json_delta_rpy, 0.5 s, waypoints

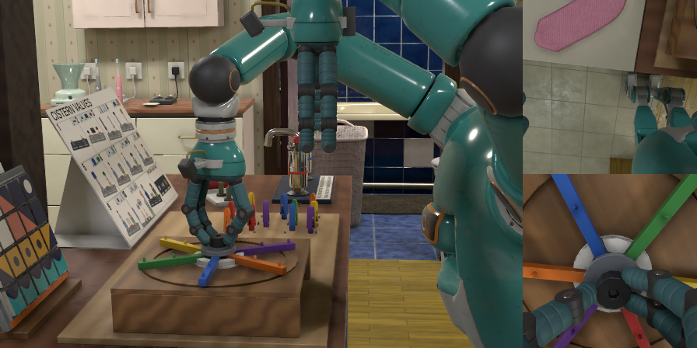R 489 17 119, 0 -1 -100, 89 -45 0, 18, tips 0 -17 145, 12 17 146, -12 18 146. L 345 296 324, 0 0 -100, 0 -100 0, 126, tips 0 75 145, 12 -74 147, -12 -74 147. Base. Camera 353 1223 466, 6 -98 -20, -100 -6 -2

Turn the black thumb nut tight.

{"right": {"position": {"x": 2.7, "y": 1.3, "z": 0.3}, "rotation": {"roll": 0.3, "pitch": -0.6, "yaw": -60.3}, "grip": 0.02, "thumb": {"thumb_x": 0.0, "thumb_y": 9.1, "thumb_z": -3.3}, "index": {"index_x": 0.0, "index_y": -6.3, "index_z": -1.9}, "middle": {"middle_x": 0.0, "middle_y": -8.3, "middle_z": -2.7}}, "left": {"position": {"x": -0.1, "y": 0.1, "z": 0.0}}}
